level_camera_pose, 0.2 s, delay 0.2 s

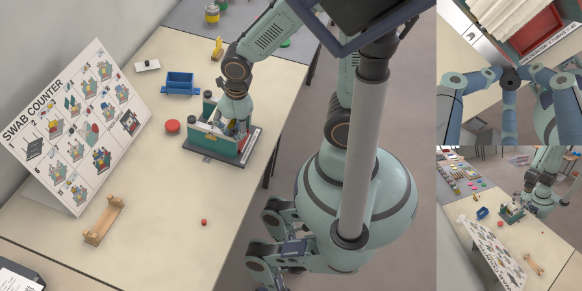R 61 893 795, 0 100 0, 100 0 -4, 20, tips 0 -17 146, 16 9 146, -15 9 146. Base. Camera 1013, 2 77 64, 100 -2 0
R515723449500600500600500496020t500500500i500500500m500500500 B500500500

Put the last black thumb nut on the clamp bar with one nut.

R515722449500600501597500525026t500496500i503502500m496502500
